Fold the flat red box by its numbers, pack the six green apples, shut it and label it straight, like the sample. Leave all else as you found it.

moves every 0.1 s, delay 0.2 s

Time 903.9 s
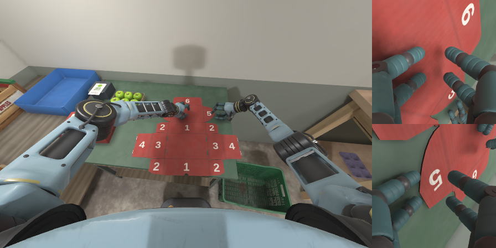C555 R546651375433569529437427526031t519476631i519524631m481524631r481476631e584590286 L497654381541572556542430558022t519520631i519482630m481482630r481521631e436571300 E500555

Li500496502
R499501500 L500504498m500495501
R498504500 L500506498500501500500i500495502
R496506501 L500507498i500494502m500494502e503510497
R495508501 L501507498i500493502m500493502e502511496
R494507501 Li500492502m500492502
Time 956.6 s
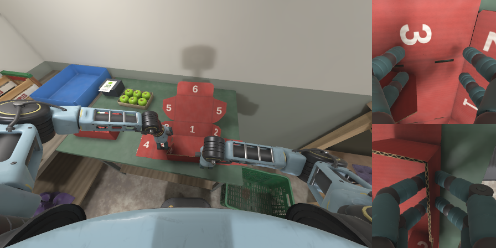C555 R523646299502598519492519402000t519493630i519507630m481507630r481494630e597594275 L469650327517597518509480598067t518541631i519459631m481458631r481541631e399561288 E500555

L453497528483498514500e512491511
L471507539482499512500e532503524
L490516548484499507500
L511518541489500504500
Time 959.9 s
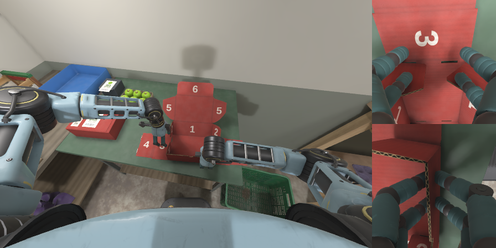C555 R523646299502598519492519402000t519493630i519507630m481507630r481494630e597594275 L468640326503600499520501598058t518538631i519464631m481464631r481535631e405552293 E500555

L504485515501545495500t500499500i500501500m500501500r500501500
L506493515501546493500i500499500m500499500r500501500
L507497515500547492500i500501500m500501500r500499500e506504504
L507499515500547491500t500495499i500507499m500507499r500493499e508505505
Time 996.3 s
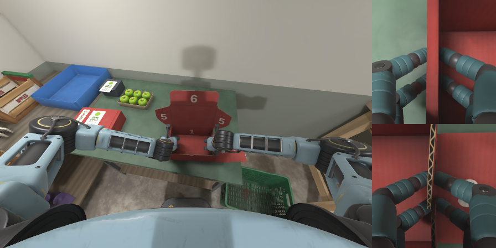C555 R535656322500594535600501496000t519491628i519506627m481507626r481494626e604582279 L478652327498581558600505496004t519511627i519490627m481491627r481511627e410576292 E500555

Ri500496498m500495499r500504499 Lt500499500i500506498r500495499
Rt500502499i500497498m500496499r500504500 Lt500499500m500503499r500496499
Rt500501499r500503500 L499508502i500505498
Ri500497499m500497500 Lt500499500i500505499m500502500r500496499
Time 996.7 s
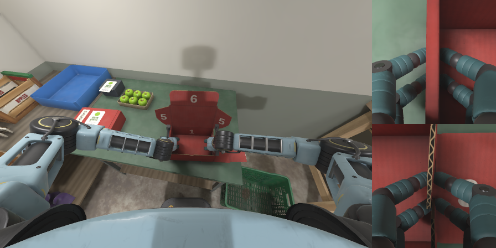C555 R535656322500594535600501497000t518490628i519506627m481506626r481493626e604582279 L478653326498582557600506496006t519512628i519490628m481491627r481512628e410576291 E500555

Ri500497499 Li500504499
Rt500501500r500502501 Lt500499500
R501506500t500507498i500490495m500490496r500510497 Lt500494497i500512494m500510495r500488495
R500502500t500514493i500480487m500480489r500520489 Lt500486493i500523487m500520488r500478488
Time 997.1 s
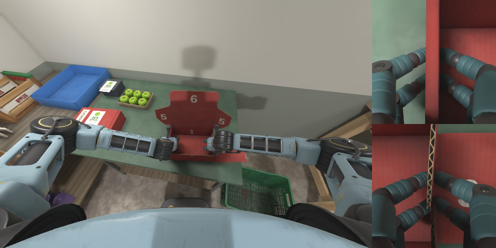C555 R535656322500593535600501497000t519490628i519506627m481507626r481493626e604582278 L478653326498583556600506496006t519512628i519490628m481491628r481513628e410576291 E500555

R500500500i500479487m500479488r500521489 L499506502m500521488r500477488
Rr500521488 Li500523487
Rt500510495i500483490m500482490r500518491
Rt500508496i500486492m500485492r500515492
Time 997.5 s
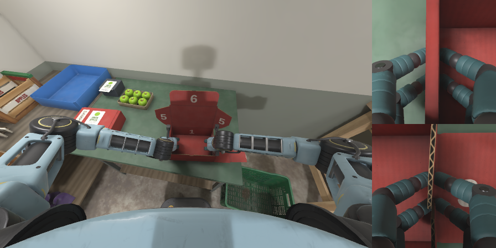C555 R535656321500594535600501496000t519492628i519505627m481506627r481493626e604582278 L478653326498583556600506496004t519511627i519491627m481492627r481512627e410576291 E500555

Rt500504498i500493496m500492496r500508496
Rt500501500i500499500m500499500r500501500
R500497500t500498500i500502500m500502500r500498500
R500492499t500497500i500503500m500504500r500497500
R501485498501500500500t500499500i500501500m500502500r500499500
R502480497502500500500t500497500i500502500m500502500r500498500
R503478496t500492501i500511501m500509502r500492502
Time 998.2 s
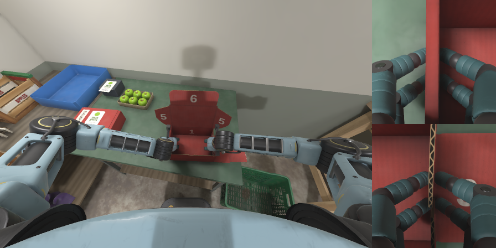C555 R535654321500593536600501497003t519489628i519508628m481509627r481490627e604581278 L478653326498583556600506496004t519511627i519491627m481492627r481512627e410576291 E500555

R503477496t500490502i500515502m500511503r500489503
R503477496501501499500t500488502i500515502m500514503r500486503
R502477496t500491502i500510502m500511502r500489502
R502477497501501499500t500491501i500508501m500510501r500490501
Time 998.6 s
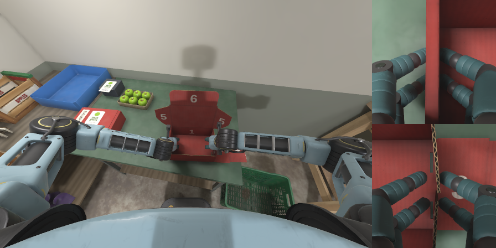C555 R536646320500593537600501497021t519481630i519519629m481517629r481483629e607578277 L478653326498583556600506496004t519511627i519491627m481492627r481512627e410576291 E500555

R503478497501501500500i500506501m500507501r500493501
R504480497500504501500t500494500i500507501m500507501r500492501
R505482497499507502500t500496500m500505501
R509487498498515504500t500494500i500506500m500506500r500494500
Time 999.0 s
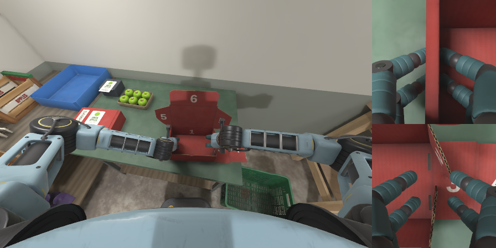C555 R537639319501592539600501495040t519471631i519528631m481528631r481472630e609575276 L478653326498583556600506496004t519511627i519491627m481492627r481512627e410576291 E500555

R512494499496525508500t500496500
R516501500494535511500t500495500i500506500m500506500r500494500
R519505500492541513500i500504500r500496500
R520508501492544513500t500495500i500505500m500506500r500495500
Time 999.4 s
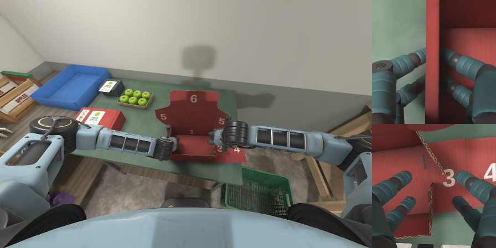C555 R541634318503593535597507475052t519466631i519534631m481534631r481466631e611574274 L478653326498583556600506496004t519511627i519491627m481492627r481512627e410576291 E500555

R520508501492545512500m500504500e507498491
R520509501492546511500t500495500i500505500m500505500r500495500
R520509501491547510500
R520509501491547509500t500495500i500506500m500505500r500494500
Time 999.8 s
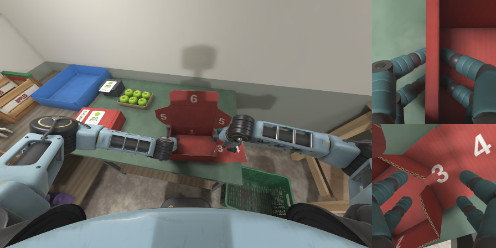C555 R548637318503597525570515430061t519461631i519539631m481539631r481462631e614574271 L478653326498583556600506496004t519511627i519491627m481492627r481512627e410576291 E500555

R519509501491547508500i500504500m500504500
R512515502491541506500t500495500i500506500m500506500r500494500
R499524504490532504500
R481529505490521502500t500496500i500504500m500504500r500496500
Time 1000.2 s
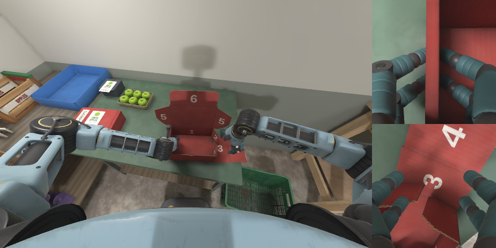C555 R554640318503599512520511403071t519456631i519544631m481543631r481456631e614575268 L478653326498583556600506496004t519511627i519491627m481492627r481512627e410576291 E500555

R463527505492511501500
R452521504t500497500i500503500m500503500r500497500
R447514503
R449510502t500496500i500504500m500505500r500496500
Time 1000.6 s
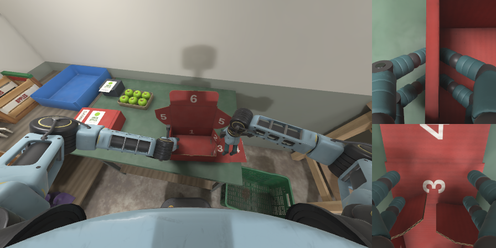C555 R548649319502600500496500400079t519452631i519548631m481547631r481452631e605583275 L478653326498583556600506496004t519511627i519491627m481492627r481512627e409576291 E500555

R451508502r500496500
R456506502t500496500i500505500m500506500r500494500
R464504502m500506499r500494500
R485501501t500501500i500501500m500502499r500497500
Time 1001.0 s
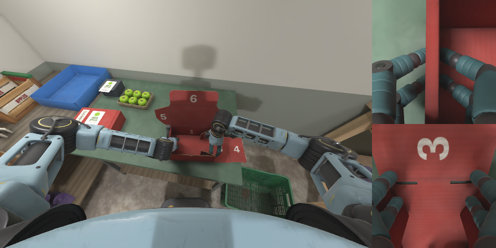C555 R531653320502600500495500400087t519448631i519551631m481551631r481449631e593589282 L478653326498583556600506496004t519511627i519491627m481492627r481512627e409576291 E500555

R513498500t500501500i500499500
R538493498t500504500i500496500m500495500r500504500
R554489497
R554484496502498500500t500505500i500495500m500494500r500504500
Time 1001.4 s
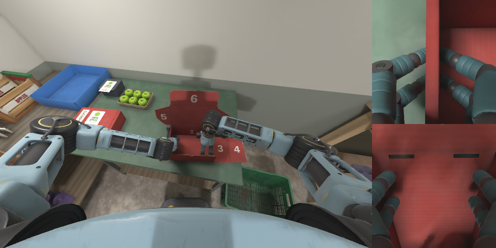C555 R528653320502600500496500400089t519448631i519553631m481554631r481445631e595588282 L478653326498583556600505496004t519511627i519491627m481492627r481512628e410576291 E500555

R543479496506494501500t500504500i500496500m500495500r500504500
R525474494511488502500t500505500i500495500m500495500r500504500
R507470493516483503500t500504500i500495500m500495500r500504500
R494466493520480503500t500505500i500495500m500494500r500504500
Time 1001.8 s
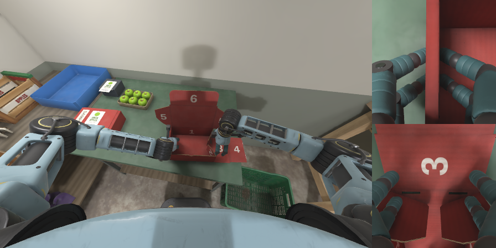C555 R545647319500600505500505400079t519453631i519548631m481548631r481450631e608581273 L478653326498583556600506496004t519511627i519491627m481492627r481512627e409576291 E500555

R487464493522478504500t500504500i500495500r500504500
R487464495524476505500t500505500i500495500m500495500r500505500
R491466499525474506500i500495500m500496500r500505500
R501472508524475507500r500505500
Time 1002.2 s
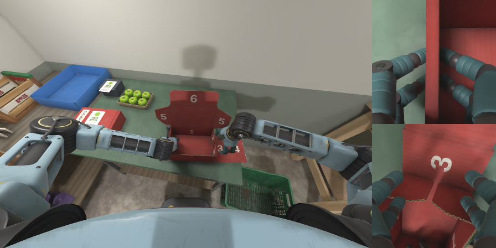C555 R543636318493596527522528407069t519458631i519543631m481542631r481454631e616575266 L478653326498583556600506496004t519511627i519491627m481492627r481512627e410576291 E500555

R515482520521478508500r500505500
R522491530515484507500t500503500i500496500m500495500
R521498536509491505500t500501500i500499500m500499500
R515501537
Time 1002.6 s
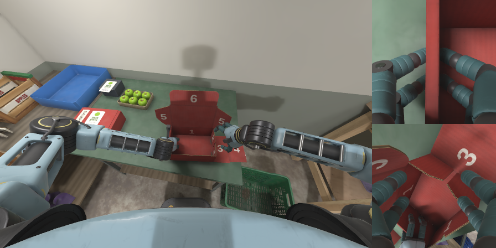C555 R544627322475585547542553427062t519461631i519539631m481539631r481459631e623567256 L478653326498583556600506496004t519511627i519491627m481492627r481512627e410576291 E500555

R509502533502499501500t500499500i500501500e496501511
R511503517501495500500t500498500
R519506493500488499500
R521506480500486500500
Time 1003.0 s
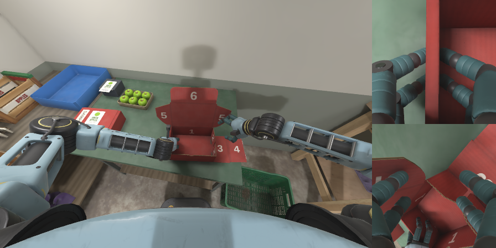C555 R549627333469581550545559433059t519463631i519538631m481538631r481461631e623566257 L478653326498583556600506496004t519511627i519491627m481492627r481512627e410576291 E500555

R515504482500490500500
hold
R501501498500498500500
hold
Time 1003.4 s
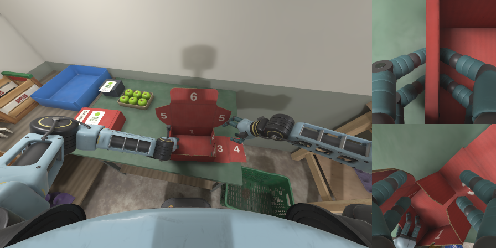C555 R555629328463581546553559439061t519461631i519538631m481538631r481461631e625561251 L478654326498583556600506496004t519511627i519491628m481492627r481512627e409576291 E500555

hold
hold
R513506490500489501500t500501500i500499500m500499500r500501500
R526513481500479501500t500506499i500492499m500492499r500508499
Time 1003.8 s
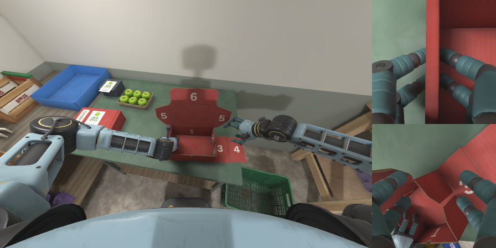C555 R555629328462581545554559440061t519461631i519538631m481538631r481461631e625561250 L478654326498583556600506496004t519511627i519491628m481492627r481512627e410576291 E500555

R534518480501473503500t500505500i500497500m500497500r500504500
R534519486501473504500t500507500i500489499m500489499r500510499
R532519493502474506500t500503500i500498500m500498500r500502500
R530519495503474506500t500507499i500488498m500488498r500512498
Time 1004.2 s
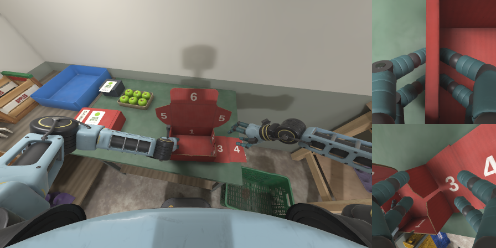C555 R563634322451580535565560453052t519465631i519534631m481534631r481465631e627557245 L478654326498583556600506496004t519511627i519491628m481492627r481512627e409576291 E500555

R529519495503474507500t500503500i500499500m500500501r500502500
R529518495504474507500t500507500i500489499m500490499r500510499
R529519494504475508500t500502501i500501501m500501501r500500501
R527518495504476507500t500507499i500489498m500488498r500511498
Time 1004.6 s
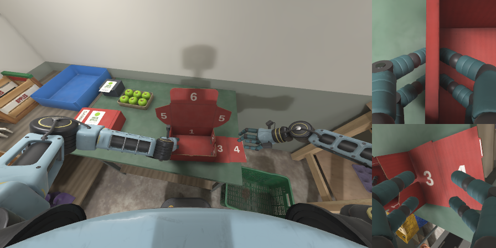C555 R574640320438575520571566476039t519471630i519527630m481527630r481473630e626560247 L478654326498583556600506496004t519511627i519491628m481492627r481512627e409576291 E500555

R519513496503483505500t500499501i500504501m500503501r500497501
hold
hold
hold
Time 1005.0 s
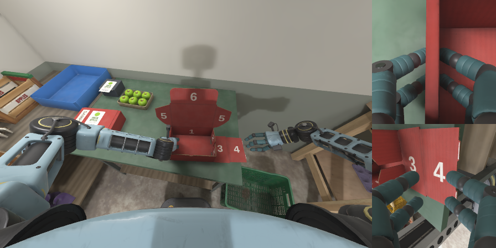C555 R582646318428569506569572496031t519475631i519522630m481522630r481477630e624565251 L478654326498583556600506496004t519511627i519491628m481492627r481512627e409576291 E500555

Rr500499500
hold
R498507498
R496521495
R492532493
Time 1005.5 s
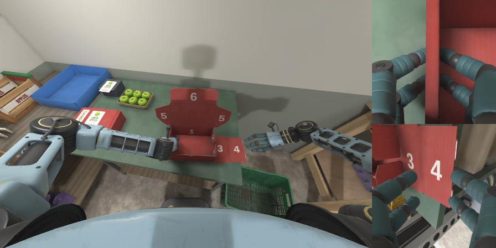C555 R583646318428569506569572497038t519473632i519527631m481527631r481473631e624565252 L478654326498583556600506496004t519511627i519491628m481492627r481512627e409576291 E500555

R487536492
R481527494
R474511497
R471495499
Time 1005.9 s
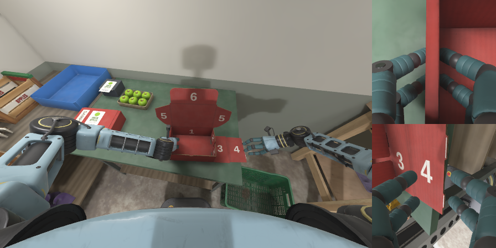C555 R580656316428569505569572497038t519473632i519527631m481527631r481473631e622571254 L478654326498583556600506496004t519511627i519491628m481492627r481512627e409576291 E500555

R470482499500500501500
R472469498500500505500
R476456497500500511500
R474445496501500519500i500491499
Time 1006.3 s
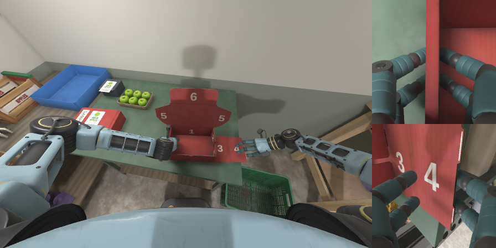C555 R571655315428569506569572497042t519473632i519532632m481528631r481473631e623569253 L478654326498583556600506496004t519511627i519491628m481492627r481511627e409576291 E500555

R472441497501500526500
R470442498502500530500i500496499m500497499
R466446499502500531500i500498500
R460453501502500530500
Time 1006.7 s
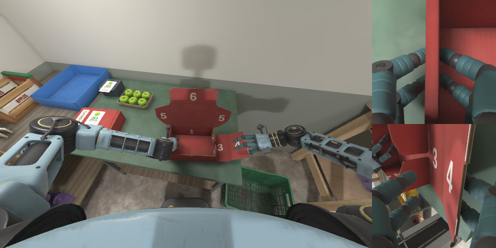C555 R562637314415552506552585497039t519473632i519528631m481529631r481473631e625565249 L478654326498583556600505496004t519511627i519491628m481492627r481512628e409576291 E500555

R454462502502500529500m500497500e495513510
R451476503501500526500
R451492503501500521500
R459508502500500510500
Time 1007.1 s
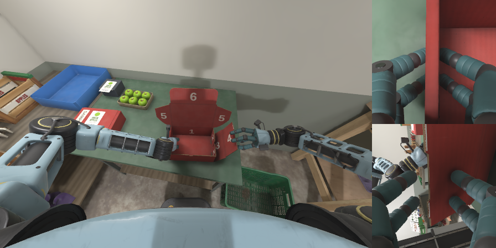C555 R548621314402521507521598499038t519473632i519527631m481528631r481473631e624568251 L478653326498583556600505496004t519511627i519491628m481492627r481511628e409576291 E500555

R473521502500500496500
R488528501500500482500
R500530500501500473500m500502500
R504530499504502468500i500502500
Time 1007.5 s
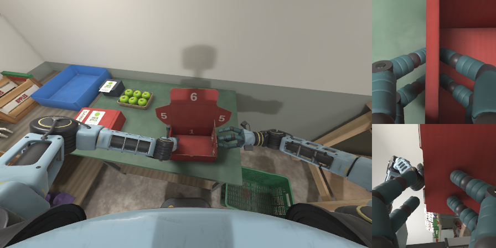C555 R536623314401512507512599500037t519473632i519526631m481524631r481473631e621574255 L478653326498583556600506496004t519511627i519491628m481492627r481511628e409576291 E500555

R503529500508503465500m500505501
R498525500512504466500m500505501
R495519502513504468500m500502500
R491514501513505470500m500501500e500485511
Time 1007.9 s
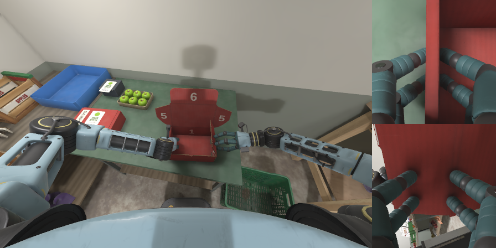C555 R537635314412547510547588504038t519473632i519527631m481526631r481471631e622569255 L478653326498583556600506496004t519511627i519491628m481492627r481511628e409576291 E500555

R489509502513505472500r500504500
R488506502512506474500r500506499
R489505503511506474500t500502499i500499500m500499500r500502500
R490507506510509472500t500501499r500503500
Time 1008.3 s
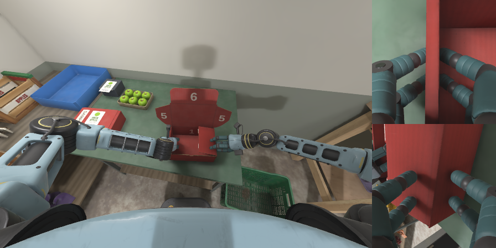C555 R535640314434571522575565512039t519473632i519528631m481527631r481470631e622565259 L478653326498583556600506496004t519511627i519491628m481492627r481511628e409576291 E500555

R492509508510511469500i500499500m500500501r500500501
R494511510510514469500t500504499i500495499m500495499r500505499
R495512511509514469500t500506499i500492498m500492498r500509498
R497513513508513472500r500509498
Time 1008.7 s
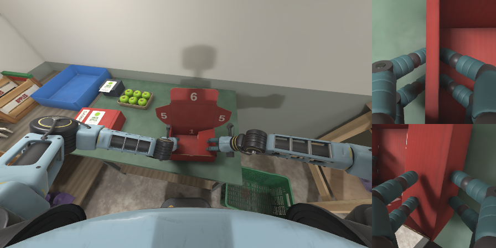C555 R533643315462585535592537511037t519474631i519527631m481527631r481471631e617570267 L478653326498583556600506496004t519511627i519491628m481492627r481512628e410576291 E500555

R498512513508512475500m500493499r500508499e463523535
R500512513509509481500t500502500i500494499m500493499r500507499
R502510512510506485500t500501500m500495499r500505500
R503509512510503490500t500503499i500492499m500492498r500507499e484508511
